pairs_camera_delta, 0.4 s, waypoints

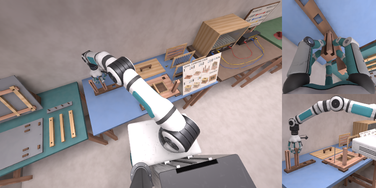R -355 -126 959, 0 50 87, -91 35 -20, 43, tips 0 -29 147, 28 -9 147, 17 24 147, -18 24 147, -28 -9 147. Base. Camera 937, 0 -50 -87

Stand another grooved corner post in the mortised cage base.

position x=+0 y=+0 z=+0 grip=-29 thumb thumb_x=+0 thumb_y=+15 thumb_z=-5 index index_x=-19 index_y=+6 index_z=-7 middle middle_x=-12 middle_y=-16 middle_z=-8 ring ring_x=+13 ring_y=-17 ring_z=-8 little little_x=+19 little_y=+6 little_z=-7 | base forward=+0 left=+0 turn_left=+0.0
